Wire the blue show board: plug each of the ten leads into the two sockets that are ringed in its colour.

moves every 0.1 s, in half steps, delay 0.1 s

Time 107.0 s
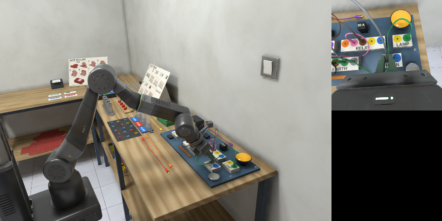C522 R542652481552582524541500409010e435552474

R498526500
R498530500500500500500
R498528500
R498520500
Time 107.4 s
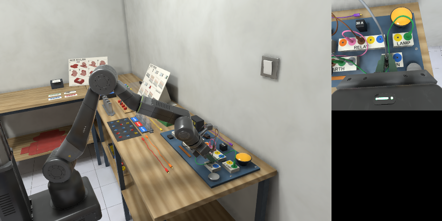C522 R542655480554581524541500409010e436552474

R498512500
R498502500
R498500500
hold
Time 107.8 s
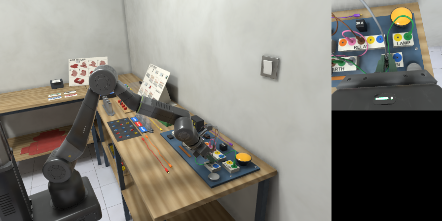C522 R542655480553582524541500409010e435552474

hold
R498500500500500500510
hold
hold
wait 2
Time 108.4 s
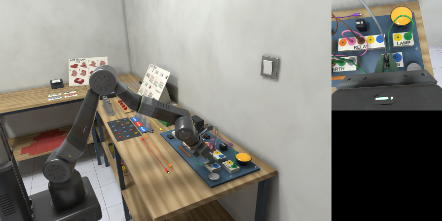C522 R542655480552582524541500409020e436552474

hold
R490486498
R477464491498500502500
R459436483497500503500
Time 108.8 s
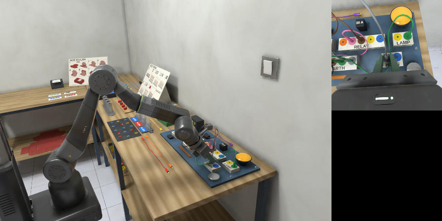C522 R540652480552582523541500409020e433550473

R440410477496502509500
R424402484492508517500
R414406500488518526500
R412432530489532534500
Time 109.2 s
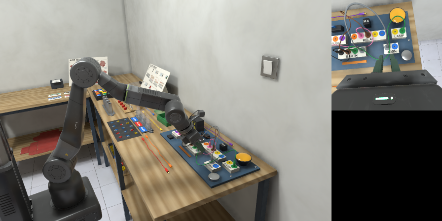C522 R525633477543589516535500406020e416542472

R415466562490546539500
R420496585494556540500
R425510594498560540500
R426516597501562541500
